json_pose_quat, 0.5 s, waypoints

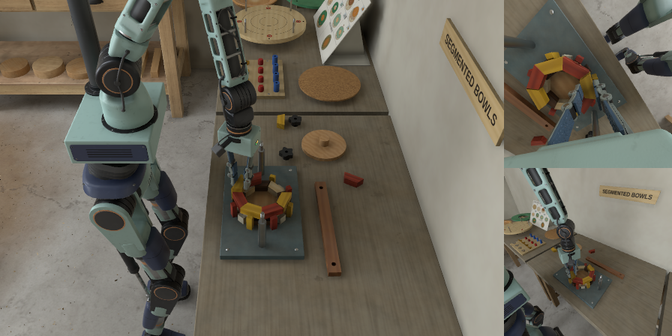R 328 -94 102, 0 0 -100, -92 39 0, 25. Base. Camera 367 -1033 1042, -1 72 -69, 100 0 0
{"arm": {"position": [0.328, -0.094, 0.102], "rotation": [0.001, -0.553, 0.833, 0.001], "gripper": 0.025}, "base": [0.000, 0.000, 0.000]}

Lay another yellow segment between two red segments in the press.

{"arm": {"position": [0.328, -0.094, 0.089], "rotation": [0.003, -0.554, 0.833, 0.001], "gripper": 0.014}}
